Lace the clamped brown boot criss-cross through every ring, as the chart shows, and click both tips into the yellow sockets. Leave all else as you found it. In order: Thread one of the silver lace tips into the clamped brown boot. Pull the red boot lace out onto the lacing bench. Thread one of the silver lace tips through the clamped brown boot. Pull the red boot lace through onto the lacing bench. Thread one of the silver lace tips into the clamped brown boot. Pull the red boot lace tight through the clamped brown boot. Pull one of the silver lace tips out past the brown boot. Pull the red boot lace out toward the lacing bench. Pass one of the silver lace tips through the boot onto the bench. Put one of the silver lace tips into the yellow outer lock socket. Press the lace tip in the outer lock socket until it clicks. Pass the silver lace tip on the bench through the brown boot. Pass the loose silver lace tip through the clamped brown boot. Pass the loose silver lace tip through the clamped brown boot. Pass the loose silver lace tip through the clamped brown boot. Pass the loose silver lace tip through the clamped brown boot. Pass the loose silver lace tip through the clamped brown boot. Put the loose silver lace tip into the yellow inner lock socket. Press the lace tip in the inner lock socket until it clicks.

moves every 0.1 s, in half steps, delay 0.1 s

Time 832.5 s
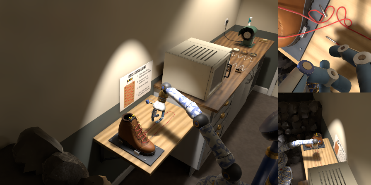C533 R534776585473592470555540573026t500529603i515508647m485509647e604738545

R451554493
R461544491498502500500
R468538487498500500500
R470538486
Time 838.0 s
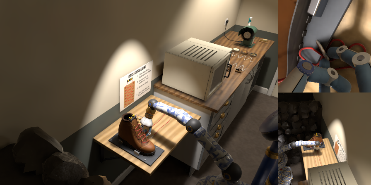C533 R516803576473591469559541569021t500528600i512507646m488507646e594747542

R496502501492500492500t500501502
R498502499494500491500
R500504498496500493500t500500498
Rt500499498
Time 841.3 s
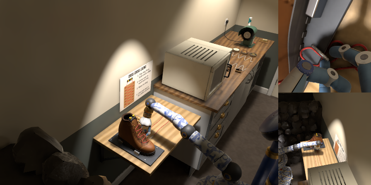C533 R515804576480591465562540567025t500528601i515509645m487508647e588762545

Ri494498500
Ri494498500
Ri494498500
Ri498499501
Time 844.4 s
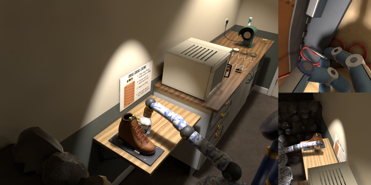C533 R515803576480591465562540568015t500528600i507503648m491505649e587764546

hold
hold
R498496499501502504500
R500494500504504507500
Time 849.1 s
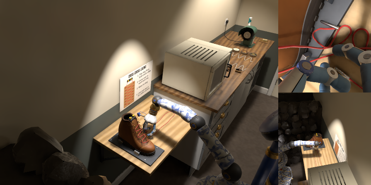C533 R521796575471589464554546570033t500528602i519511646m481511646e599741543

hold
hold
hold
hold
hold
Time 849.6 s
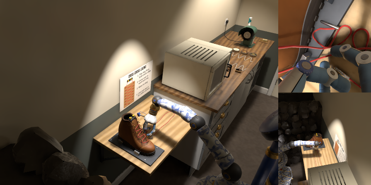C533 R521796575471589464554546570028t500528602i517510646m483510646e599741543

hold
R500498498497498503500
R497496497492498508500
R497496497484498512500
R499494496480498513500
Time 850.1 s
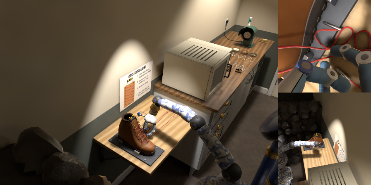C533 R521795574469586460552551569028t500528602i517510646m484510646e599741544

R499492496481498515500
R497492495481498515500
R496494493479498515500
R496496493481498515500
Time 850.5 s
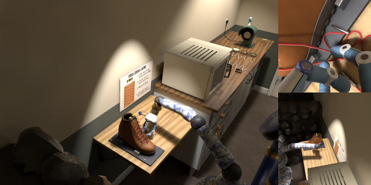C533 R520794573462576448545565561028t500528602i517510646m484510646e602744548

R496498491483498514500
R494502493488498509500
R494504493
R496506493
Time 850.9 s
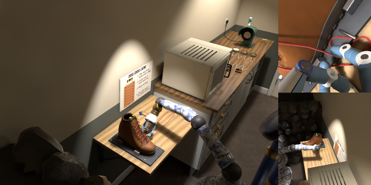C533 R519793571457567440539574554028t500528602i517510646m484510646e603747551

R496508491
R494508493
R494508493
R494508493
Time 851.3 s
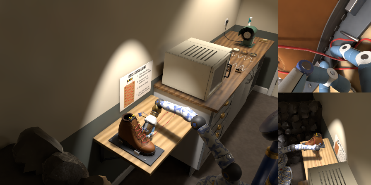C533 R518795570457567440539574554028t500528602i517510646m484510646e603747551

R496506493
R496506493
R494508493
R494506493
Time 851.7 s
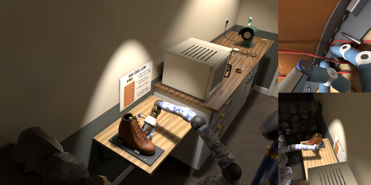C533 R517797568457567440539574554028t500528602i517510646m484510646e603746550

hold
hold
hold
Ri495497501m505497501
hold
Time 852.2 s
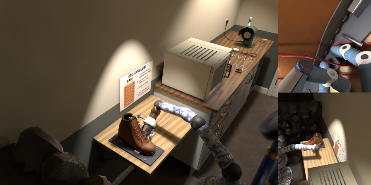C533 R516797567457567440539574554028t500528602i517510646m484510646e602746550

hold
Ri494497500m506497500
R500500500i494497499m506497499
Ri495497499
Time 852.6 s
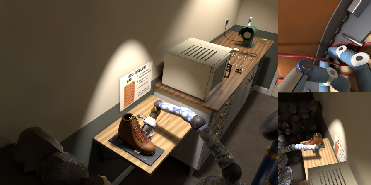C533 R517797567457567440539574554021t500528602i512507647m488507647e602746550

hold
Rm501499500
Rt500500498
Rt500500497
hold
Rt500500499
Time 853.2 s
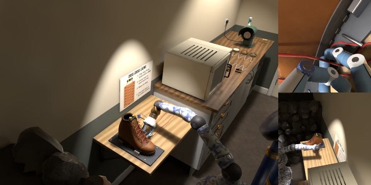C533 R516797567457567440539574554014t500528599i507504647m493504647e602746550

R502498501
R508494506t500500501
R513486513t500500502
R521480520
R526476523
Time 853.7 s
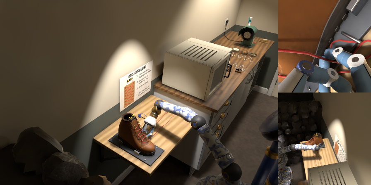C533 R518796569457567440539574554014t500528600i507504647m493504647e603746550

R528474524t500500498
R528472524t500499498
R528468522t500499498
R527464520
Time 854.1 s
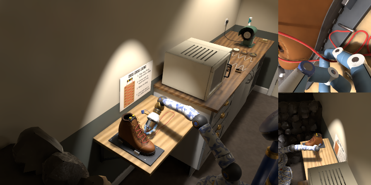C533 R523791574456567440539574555014t500528600i507504647m493504647e606746552

R529454518
R529446518498500500500
R528442516t500501501
R528442516
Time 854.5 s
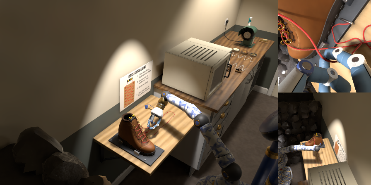C533 R529781578456567440539574554013t500527599i507504647m493504647e608745553

R530440514500502502500t500501502
R527442512503506503500
R525446509503506505500t500499499
R520452508501506506500t500499498
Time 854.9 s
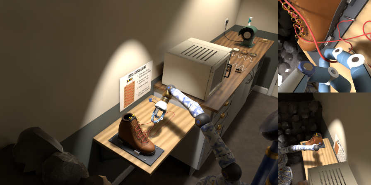C533 R535769581454567441539575554014t500528601i507504647m493504647e611744554

R516456507501506506500
R514456505503506505500t500500499
R514456505503506505500
R513458503501506506500t500500501
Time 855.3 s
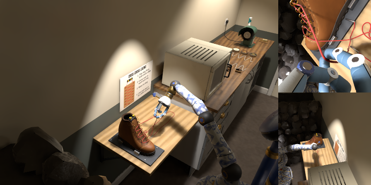C533 R539760583449566445538575554014t500527599i507504647m493504647e615739552

R511464504501506504500t500500501
R509470502501504504500t500501502
R504484501t500501502
hold
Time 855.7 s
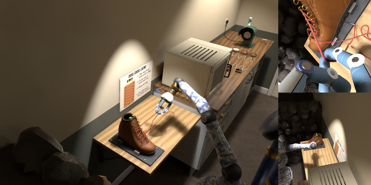C533 R541752584445565447538576553014t500527600i507504647m493504647e617736551

R500500500t500499499
Rt500499498
Rt500499498
hold
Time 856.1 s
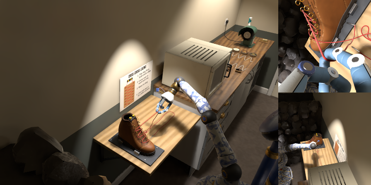C533 R541751584444564447538576553014t500527600i507504647m493504647e617736551

hold
hold
Rt500501501
hold
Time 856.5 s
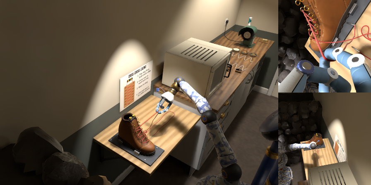C533 R541751584445564447538576553014t500527599i507504647m493504647e617736551

Rt500501502
hold
Rt500499499
Rt500499498
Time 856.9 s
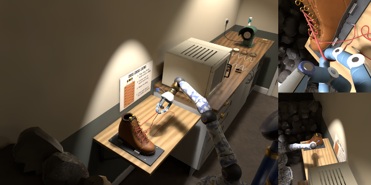C533 R541751584445564447538576553014t500528601i507504647m493504647e617736551

Rt500499498
hold
hold
hold
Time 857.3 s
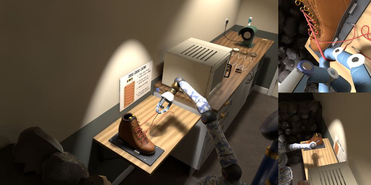C533 R541751584445564447538576553014t500527599i507504647m493504647e617736551

Rt500500501
Rt500501502
Rt500501502
hold
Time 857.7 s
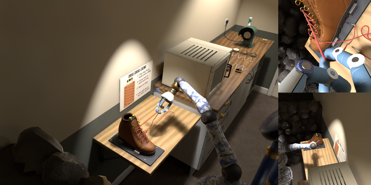C533 R541751584445564447538576553014t500527600i507504647m493504647e617736551

Rt500500499
Rt500499498
hold
hold
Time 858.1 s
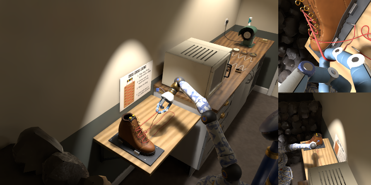C533 R541751584445564447538576553014t500528600i507504647m493504647e617736551

hold
hold
Rt500500501
Rt500501502
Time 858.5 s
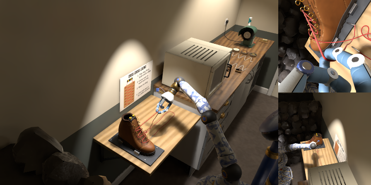C533 R541751584445564447538576553014t500527599i507504647m493504647e617736551

Rt500501502
hold
Rt500500499
Rt500499498
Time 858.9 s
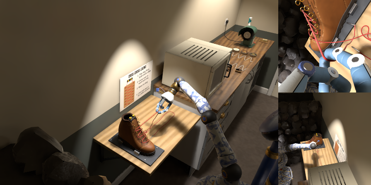C533 R541751584445564447538576553014t500528601i507504647m493504647e617736551

Rt500499498
hold
hold
hold
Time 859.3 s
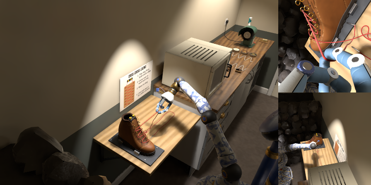C533 R541751584445564447538576553014t500527599i507504647m493504647e617736551

Rt500500501
Rt500501502
Rt500501502
hold
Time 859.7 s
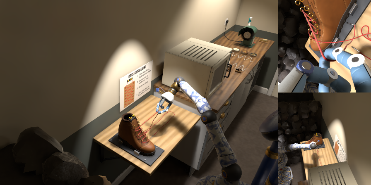C533 R541751584445564447538576553014t500527599i507504647m493504647e617736551

Rt500500499
R500498500t500499498
R497492503507500503500
R493484506516502507500
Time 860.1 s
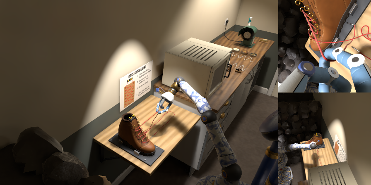C533 R541751584445564447538576553014t500528600i507504647m493504647e617736551

R490468511528502514500
R487454515541502519500
R484448518550502521500t500501501
R484446518552504521500t500501502
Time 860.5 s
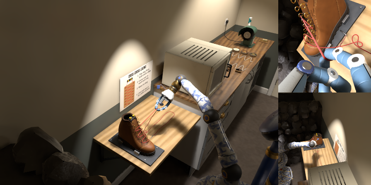C533 R539746586438568460532568566014t500527599i507504647m492504647e620729547

R485450524552504521500t500501502
R491456531550504519500
R500472545541506515500t500499499
R512490559529510510500t500499498
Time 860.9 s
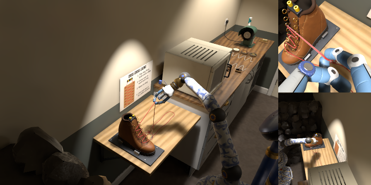C533 R535736591428568486525544586014t500528601i507504647m492504647e625719537

R517506566520510506500t500499498
R521512565515508505500
R521512565514508505500
R521512565514510505500t500500501
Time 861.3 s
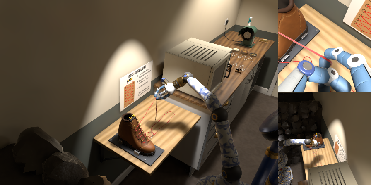C533 R538736604424565502528531591014t500527599i507504647m492504647e627719537

R521514563513510503500
R520516561511508504500t500501502
R521520555508506500500t500501502
R521522544503504497500
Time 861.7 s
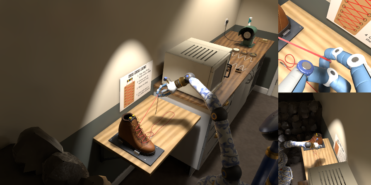C533 R542738618422562512533524591014t500527600i507504647m492504647e628722542

R519524539501504496500t500500498
R521526538501506496500t500499498
R521528538501506494500t500499498
R521526536501504494500
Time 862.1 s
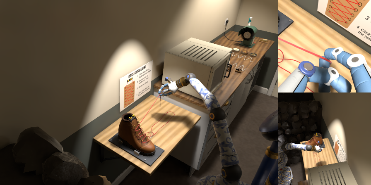C533 R546744627424563516536521591014t500528599i507504647m492504647e628726547

R521528536501504494500
R521526536501504494500
R518522533501504496500t500500501
R515520527501504498500t500501502
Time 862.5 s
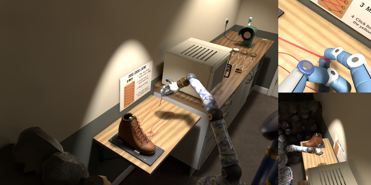C533 R551749635428567518540519590014t500527599i507504647m492504647e626733552

R510510516
hold
R500500500t500500498
Rt500499498
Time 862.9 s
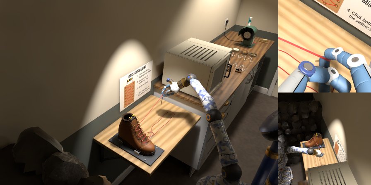C533 R553752639429567520542518589014t500528601i507504647m492504647e626736555

Rt500499498
hold
hold
Rt500500501
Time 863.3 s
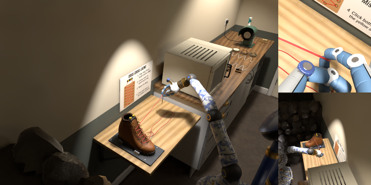C533 R553752639429567520542518589014t500527598i507504647m492504647e626735555

hold
R501506498500500498500t500501502
R505514495499502496500t500501502
R509528488499502494500
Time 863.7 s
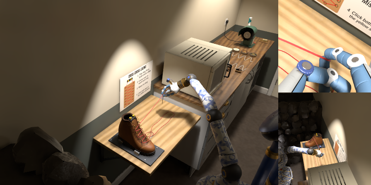C533 R553752638429568520542518589014t500527600i507504647m492504647e626735554

R516542482498502492500t500499498
R519550477498502490500t500499498
R519552475497502488500t500499498
R520548473494504483500
